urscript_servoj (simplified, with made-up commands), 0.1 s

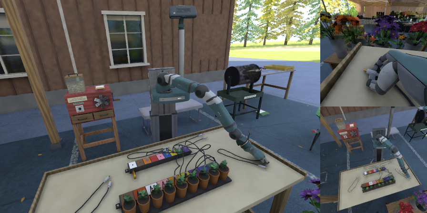R joints -42 93 48 -13 52, 609 538 -2, -2 62 -79, 100 5 1, 2, tips 18 34 106, 19 58 108, 7 45 63. Torso joints 792. Base. Camera 1317 -181 712, -93 10 -37, 13 99 -5
servoj([-0.7286, 1.6169, 0.8429, -0.2216, 0.9071])
rq_move(250)
set_thumb([0.018, 0.034, 0.106])
set_index([0.019, 0.058, 0.108])
set_middle([0.007, 0.045, 0.063])
set_torso([0.792])
set_base([0.000, 0.000, 0.0000])

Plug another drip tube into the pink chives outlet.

servoj([-0.7292, 1.6216, 0.8366, -0.2189, 0.9073])
rq_move(255)
set_thumb([0.020, 0.054, 0.094])
set_index([0.023, 0.038, 0.093])
set_middle([0.007, 0.046, 0.063])
set_base([0.000, 0.000, -0.0001])
